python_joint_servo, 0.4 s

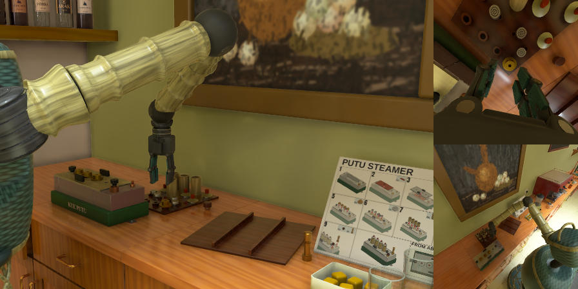R joints 114 16 54 103 -69 -59 43, 691 53 118, -1 1 -100, 50 -86 -1, 43. Torso joints 728. Base. Camera -324 -1175 536, 71 68 -19, 69 -72 1
arm.servo_j([1.998, 0.282, 0.944, 1.792, -1.210, -1.024, 0.746])
arm.gripper.move(0.043)
torso.move(0.728)
base.move(0.000, 0.000, 0.000)

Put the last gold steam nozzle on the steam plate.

arm.servo_j([1.969, 0.264, 0.895, 1.776, -1.240, -0.970, 0.897])
torso.move(0.727)
